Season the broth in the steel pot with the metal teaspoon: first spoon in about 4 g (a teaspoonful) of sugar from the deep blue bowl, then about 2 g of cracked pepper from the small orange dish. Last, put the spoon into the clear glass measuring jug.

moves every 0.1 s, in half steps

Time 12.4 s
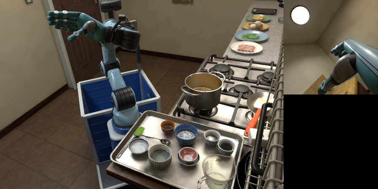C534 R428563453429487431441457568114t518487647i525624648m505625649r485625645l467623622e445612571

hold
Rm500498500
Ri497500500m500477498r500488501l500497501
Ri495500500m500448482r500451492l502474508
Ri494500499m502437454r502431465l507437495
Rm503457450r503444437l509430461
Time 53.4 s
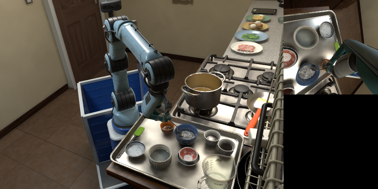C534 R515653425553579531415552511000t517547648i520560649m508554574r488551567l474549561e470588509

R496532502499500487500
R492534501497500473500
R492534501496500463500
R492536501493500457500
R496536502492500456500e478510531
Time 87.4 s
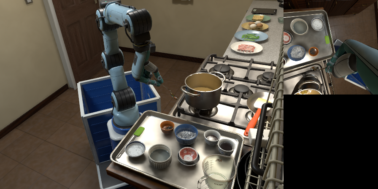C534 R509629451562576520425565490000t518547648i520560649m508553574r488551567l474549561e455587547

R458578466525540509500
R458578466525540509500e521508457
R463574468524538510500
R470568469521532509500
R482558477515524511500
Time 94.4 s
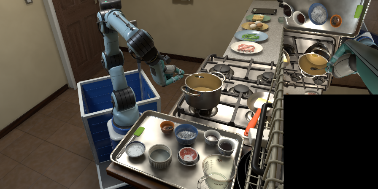C534 R535629466578535553469594485000t518547648i520560649m508553574r488551567l474549561e456589544

R523490497461474505500
R517490495459474506500
R516490496459474506500
R516490496458474504500
R515490500458476504500
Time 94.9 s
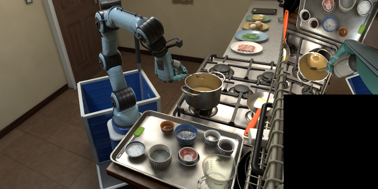C534 R538628465565553554471584453000t518547648i520560649m508553574r488551567l474549561e454589545

R515488500458476504500
R516488502459476506500
R517488504459474506500
R518488506459474506500
R516488508458474504500
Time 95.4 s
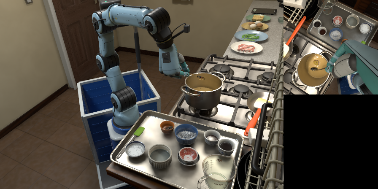C534 R541626465554570547479565427000t518547648i520560649m508553574r488551567l474549561e450589548

R517490510458474504500
R518490512458474504500
R518492512458474504500
R517490515458474504500
R515492515459474506500
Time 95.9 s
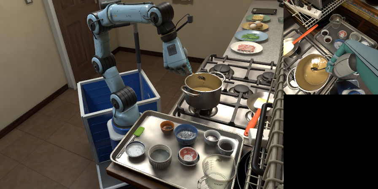C534 R544625467543584533493540409000t518547648i520560649m508553574r488551567l474549561e443591551

R514492518458476504500
R514494518460476503500
R511496517467478503500
R510498513473482503500
hold
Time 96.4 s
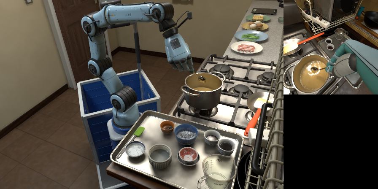C534 R546624470536591518508516402000t518547648i520560649m508553574r488551567l474549561e435593553

R504500505
hold
R501500502498500501500
hold
hold
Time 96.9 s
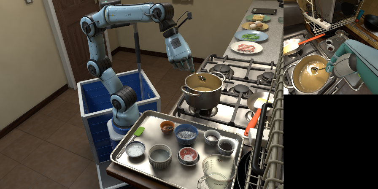C534 R547625470536592516509514401000t518547648i520560649m508553574r488551567l474549561e434594553

hold
hold
hold
hold
hold
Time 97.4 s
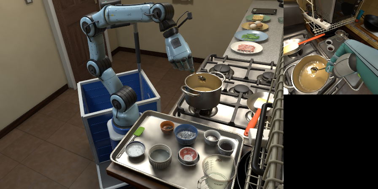C534 R547625470536592516509514401000t518547648i520560649m508553574r488551567l474549561e434594553

hold
hold
hold
hold
hold
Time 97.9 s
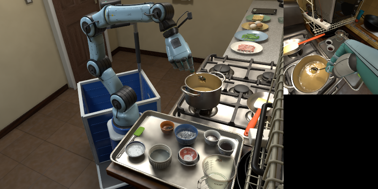C534 R547625470536592516509514401000t518547648i520560649m508553574r488551567l474549561e434594553

hold
hold
hold
hold
hold
